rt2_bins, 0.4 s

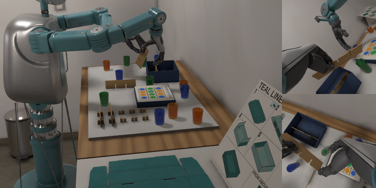R 576 -229 181, -58 42 -70, 74 -10 -67, 74, tips 15 3 124, 21 92 126, 4 93 126. L 561 -98 175, 53 -31 -79, -67 42 -61, 0, tips 16 -39 124, 21 -53 125, 4 -53 125. Base. Camera 317 -1926 613, 12 93 -34, 99 -14 -3

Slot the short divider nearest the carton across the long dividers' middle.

0 117 109 137 107 114 174 151 128 140 128 128 117 128 128 116 128 153 150 122 132 168 163 255 128 128 128 128 128 128 128 128 128 128 128 128
